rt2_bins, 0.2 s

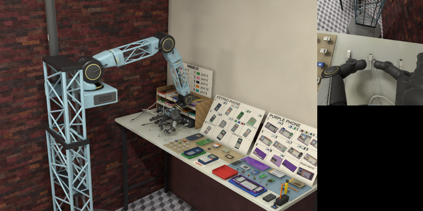R 598 8 40, -60 11 -79, -3 99 16, 17, tips 0 -21 157, 30 124 157, 0 19 160, -30 125 156. Camera -784 -1840 1063, 55 76 -34, 81 -58 1

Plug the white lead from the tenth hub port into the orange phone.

0 128 129 125 129 128 128 225 128 128 128 128 128 128 128 128 128 128 128 128
